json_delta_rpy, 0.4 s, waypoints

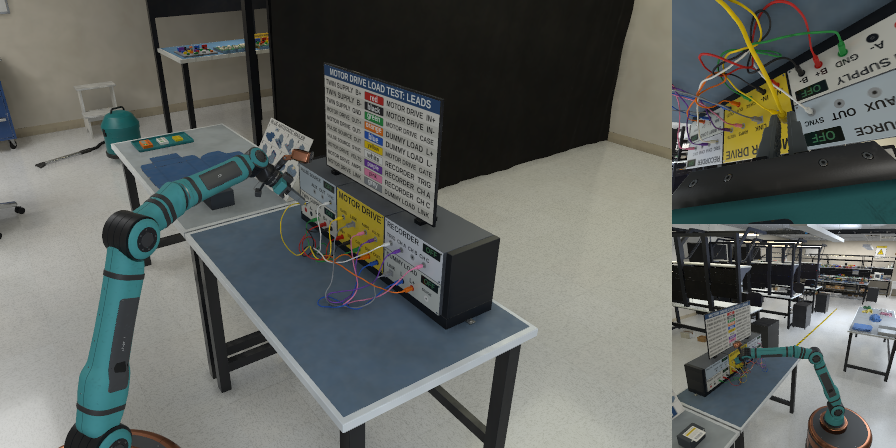R 942 210 223, 61 -36 -71, 50 87 -1, 11. Camera -125 -1305 1070, 56 69 -46, 77 -64 -2

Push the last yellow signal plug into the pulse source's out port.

{"arm": {"position": {"x": 61.6, "y": 57.2, "z": -21.9}, "rotation": {"roll": 0.6, "pitch": -0.6, "yaw": 21.8}, "grip": 0.00}}
